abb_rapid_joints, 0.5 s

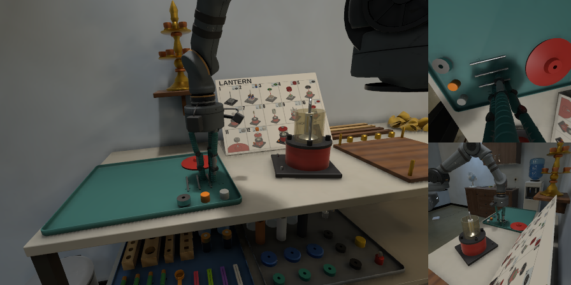R joints -9 30 51 98 -9 36 -103, 586 -113 17, 0 0 -100, 96 -29 0, 22. Torso joints 741. Base. Camera 254 328 286, 55 -78 -30, -83 -55 -7
MoveAbsJ [-9.4,29.9,50.8,98.0,-9.1,36.2,-103.2], vmax, fine, tool0;
g_MoveTo 21.6;
Set_torso [741.5];
Set_base [0.0,0.0,0.0];

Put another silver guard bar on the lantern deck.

MoveAbsJ [-9.5,30.0,50.9,98.0,-9.2,36.1,-103.1], vmax, fine, tool0;
g_MoveTo 7.6;
